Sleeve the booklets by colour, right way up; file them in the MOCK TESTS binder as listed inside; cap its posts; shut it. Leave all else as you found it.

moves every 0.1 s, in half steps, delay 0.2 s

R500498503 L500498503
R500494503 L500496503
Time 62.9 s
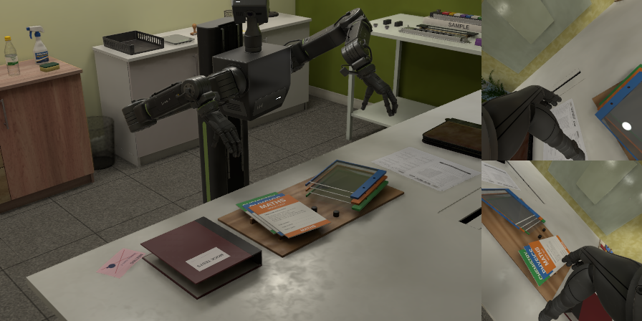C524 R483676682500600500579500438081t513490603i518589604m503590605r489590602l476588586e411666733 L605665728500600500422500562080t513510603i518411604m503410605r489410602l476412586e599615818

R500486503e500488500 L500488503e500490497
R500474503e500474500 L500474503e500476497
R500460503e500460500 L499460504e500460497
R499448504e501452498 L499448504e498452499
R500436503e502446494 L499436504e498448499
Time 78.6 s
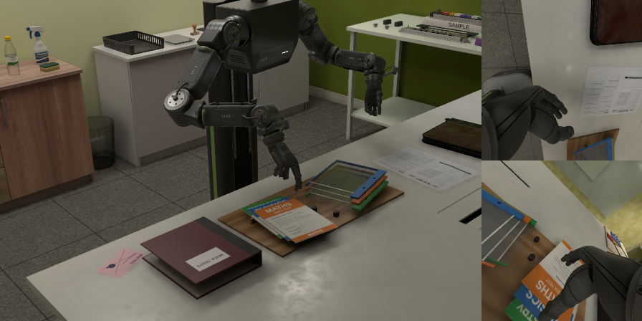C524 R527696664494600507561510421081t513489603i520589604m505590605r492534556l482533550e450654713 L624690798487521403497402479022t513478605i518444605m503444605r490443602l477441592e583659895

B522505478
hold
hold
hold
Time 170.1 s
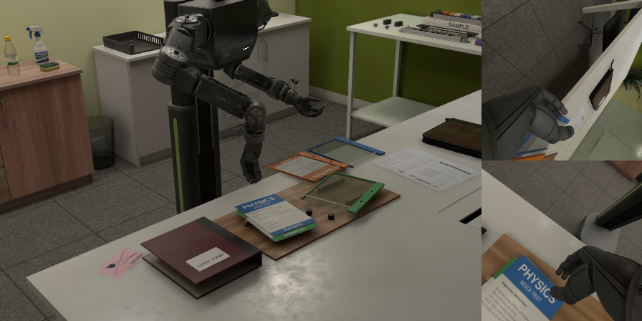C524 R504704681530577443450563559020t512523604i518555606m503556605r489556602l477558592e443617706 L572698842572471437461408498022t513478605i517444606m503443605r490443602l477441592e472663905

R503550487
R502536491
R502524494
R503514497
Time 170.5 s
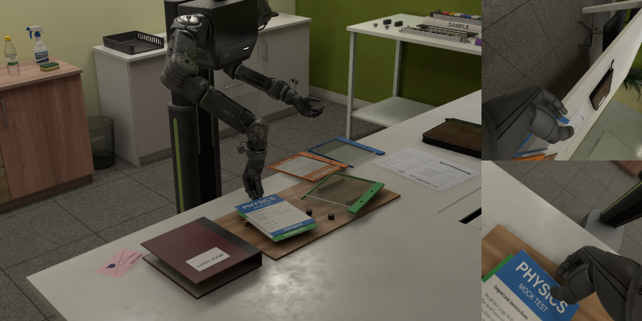C524 R505715678529577443450563560020t512523604i518555606m503556605r489556602l477558592e449623707 L572699842572471437461408498022t513478605i517444606m503443605r490443602l477441592e472663905

hold
hold
Rt501501500
Rm500501501
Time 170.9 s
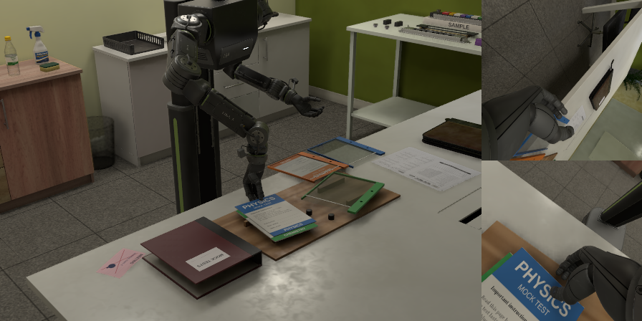C524 R505717678529577443450563560020t512522604i518555606m503555605r489556602l477558592e451625707 L571698842572471437461408498022t513478605i517444606m503443605r490443602l477441592e472663905

hold
R502498494
R506494490
R510494482m500501501
R510496479497502497500
R509496481488502495500m500500499
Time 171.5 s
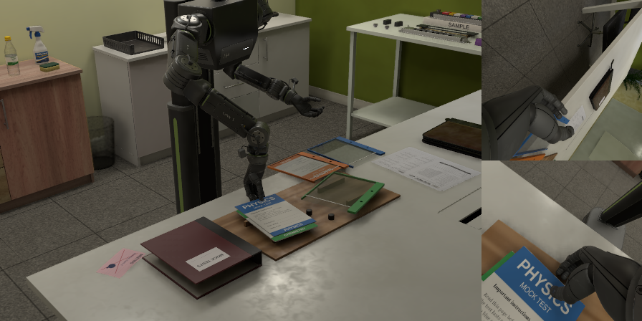C524 R506717676529577443450563560020t513523604i518555606m503556606r489556602l477558592e451625707 L572699842572471437461408498022t513478605i517444606m503443605r490443602l477441592e472664905

R507496485479500490500m500499499
hold
R501498498488500492500
R499494502485502490500e486490498
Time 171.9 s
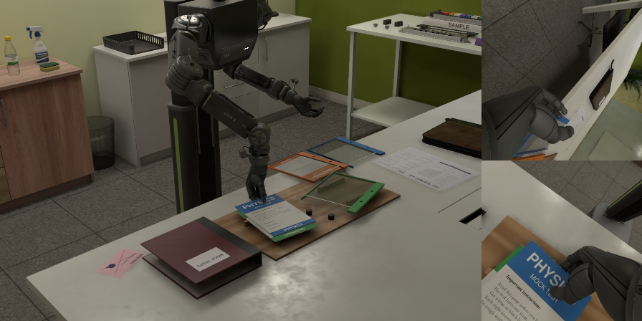C524 R508717673531572438453569555020t513523604i518555606m503556605r489556602l477558592e452626707 L572699842572471437461408498022t513478605i517444606m503443605r490443602l477441592e472663905

R496488505478504483500
R496484507476504479500
R496486507476504479500
R496490507473506476500
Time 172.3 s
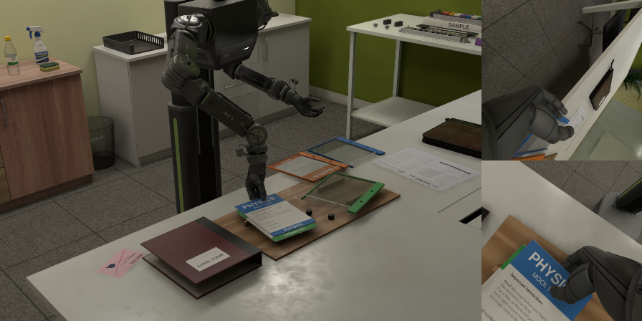C524 R508715672535562430459577548020t513523604i518556606m503555605r489556602l477558592e450625707 L572699842572471437461408498022t513478605i517444606m503443605r490443602l477441592e472663905

R496492507470506474500
R495494509468506470500
R495496509468504470500
R495498509468504470500
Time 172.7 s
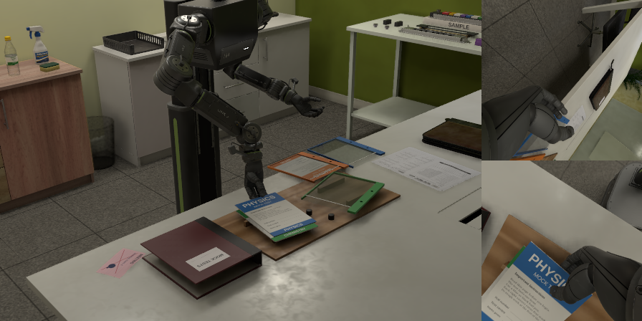C524 R507713673540544420472590535020t513523604i518556606m503556605r489556602l477558592e444625707 L572699842572471437461408498022t513478605i517444606m503443605r490443602l477441592e472663905

R496496507471504472500
R498496506480502480500
hold
hold
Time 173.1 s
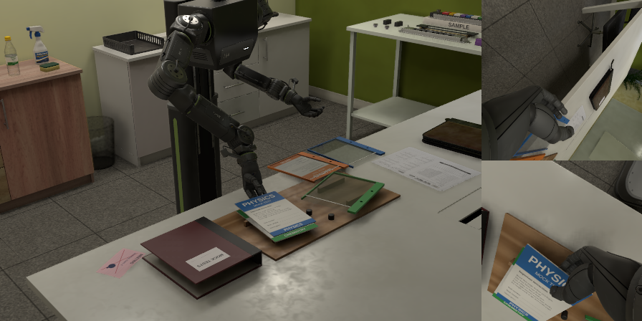C524 R507712673544521413489598518020t513523604i518556606m503556605r489556602l477558592e439629709 L572698842572471437461408498022t513478605i517444606m503443605r490443602l477441592e472663905

Rt500502500i500496500m500497500r500498500l500497500
Rt500504500i500494500m500495500r500496500l500495500
Rt500504500i500493500m500495500l500495500
Rt500504500i500493499m500495500r500496500l500495500
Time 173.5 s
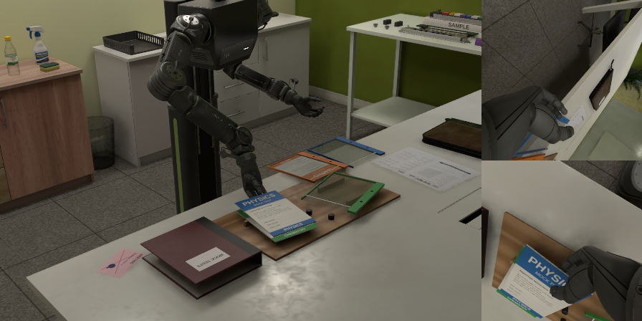C524 R507712674544518412492598516017t513524604i518554606m503554605r489555602l477557592e439630709 L572699842572471437461408498022t513478605i517444606m503443605r490443602l477441592e472663905

Rt499504500i500498499m500495500r500496500l500495500
Rt499504500m500495500r500496500l500495500
Rt500504500i500501500m500494500r500496500l500495500
Rt500504500m500500499r500496500l500495500
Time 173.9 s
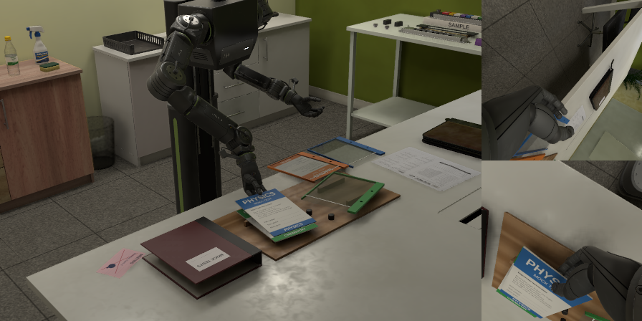C524 R507712674544518412492598516006t513529604i518548605m503548606r489550602l477550592e439630709 L572698842572471437461408498022t513478605i517444606m503443605r490443602l477441592e472663905

Rt500504500m500501499r500496500l500496500
Rt501507498i500496499m500496499r500494500l500498500
Rt503524488i499487495m500491497l500498499
Rt506536476i499480490m501487494r501494498l501497499
